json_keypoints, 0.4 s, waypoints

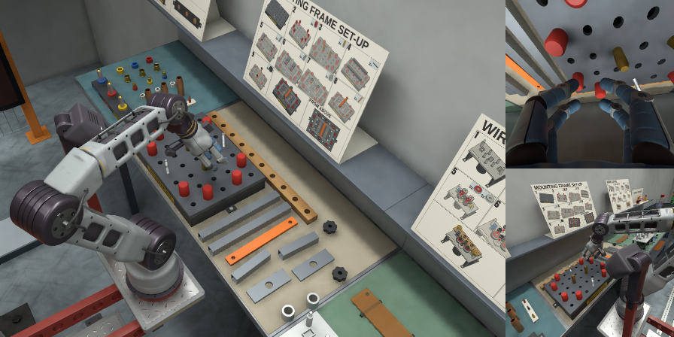R 582 35 145, 45 -9 -89, 21 98 0, 30, tips 18 -23 146, 18 23 146, -18 23 146, -18 -23 146. Base. Camera 86 -825 1161, 40 55 -73, 81 -59 0
{"arm": {"points": [528.0, 46.3, 251.4, 577.1, 10.6, 144.9, 587.7, 59.3, 145.2], "thumb": [18.3, -23.0, 146.4], "index": [18.4, 22.8, 146.3], "middle": [-18.4, 22.8, 146.4], "ring": [-18.4, -22.9, 146.3]}, "base": [0.0, 0.0, 0.000]}

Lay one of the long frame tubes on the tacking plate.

{"arm": {"points": [554.8, -67.2, 218.9, 575.0, -96.5, 101.6, 580.3, -46.6, 100.8], "thumb": [18.3, -23.3, 146.3], "index": [18.4, 23.3, 146.5], "middle": [-18.4, 23.9, 146.4], "ring": [-18.4, -23.4, 146.3]}, "base": [0.0, -0.1, 0.000]}
